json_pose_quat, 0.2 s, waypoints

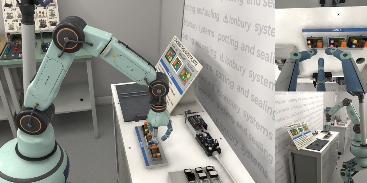R 430 -114 90, 2 -2 -100, 52 86 -1, 26, tips 0 -21 146, 18 11 146, -18 11 147. Base. Camera 185 -920 845, 17 83 -53, 98 -20 0
{"arm": {"position": [0.430, -0.114, 0.090], "rotation": [0.013, 0.269, 0.963, -0.007], "gripper": 0.026, "thumb": [0.000, -0.021, 0.146], "index": [0.018, 0.011, 0.146], "middle": [-0.018, 0.011, 0.147]}, "base": [0.000, 0.000, 0.000]}

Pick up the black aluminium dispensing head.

{"arm": {"position": [0.442, -0.111, 0.097], "rotation": [0.025, 0.313, 0.949, -0.012], "gripper": 0.025, "index": [0.018, 0.010, 0.146]}}
